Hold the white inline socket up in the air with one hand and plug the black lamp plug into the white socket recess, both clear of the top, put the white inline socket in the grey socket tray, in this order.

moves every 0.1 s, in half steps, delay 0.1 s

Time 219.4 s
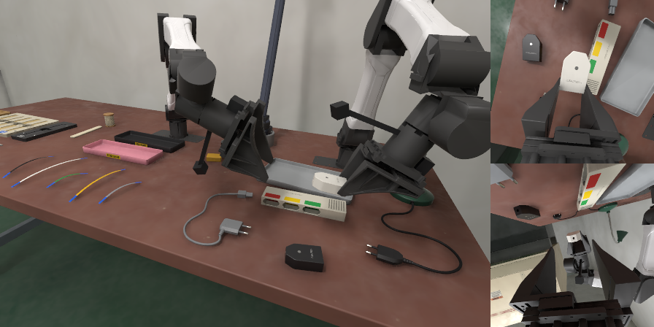C525 R517556365589542481521499598067 L543561360458590510524500597039

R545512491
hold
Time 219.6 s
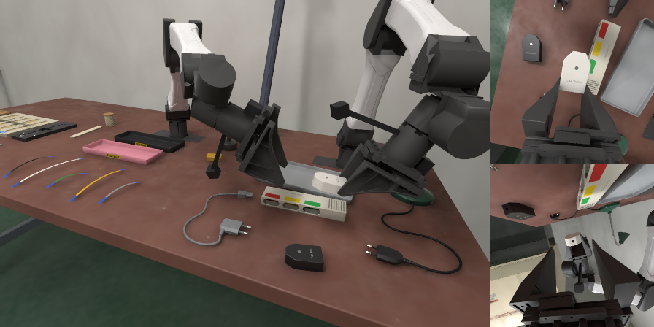C525 R523557364589542482520500598067 L543560360458590510524500597039

hold
hold
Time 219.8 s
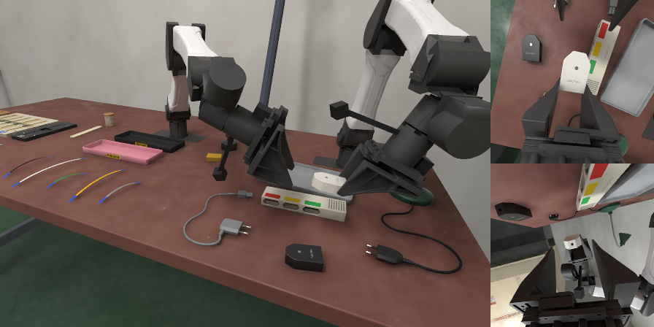C525 R526558364589542482520499598067 L543561360458590510524500597039

R512504496
R519506493498500502500
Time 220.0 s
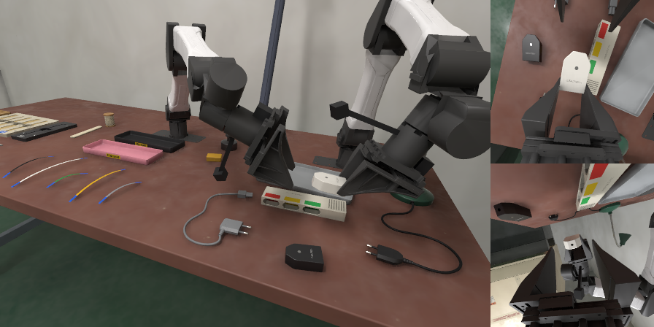C525 R526557364589542482520499598067 L543561360458590510524500597039

R535506489496500503500
R548506485494500503500
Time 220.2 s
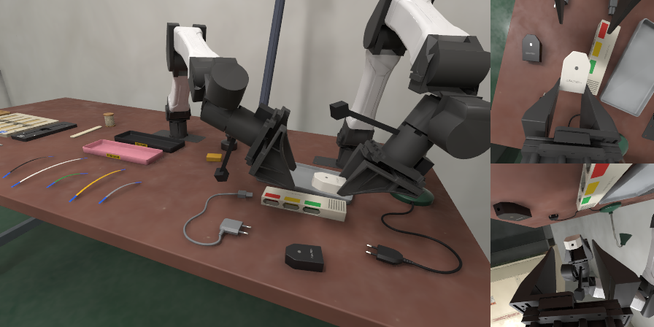C525 R528558363589543482520500598067 L543561360458590510524500597039

R556508484492500501500
R556510484492500501500
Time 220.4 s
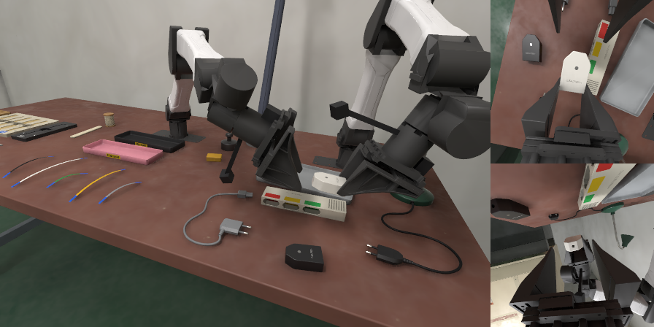C525 R531558362588543481520502598067 L543561360458590510524500597039

R546510485494500503500
R533508489496500503500
